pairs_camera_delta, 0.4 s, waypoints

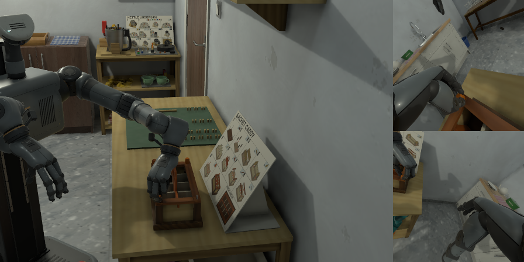R -401 143 1154, -2 92 40, 87 21 -45, 96, tips 17 -13 122, 29 106 123, 6 107 125, -18 107 121. L -124 207 1397, -1 92 39, 38 -36 85, 7, tips 17 -34 123, 24 -56 124, 6 -58 124, -13 -42 57. Base. Camera 879, 2 -91 -40

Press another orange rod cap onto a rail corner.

R: position x=+2 y=+2 z=-1 rotation rx=+0.1 ry=-0.1 rz=+0.1 | L: position x=+1 y=+24 z=+10 rotation rx=+0.3 ry=-0.4 rz=+0.8 grip=-7 thumb thumb_x=+5 thumb_y=-37 thumb_z=-19 index index_x=-2 index_y=+20 index_z=-10 middle middle_x=+0 middle_y=+19 middle_z=-10 ring ring_x=+0 ring_y=-1 ring_z=-1 | base forward=+0 left=+0 turn_left=+0.0
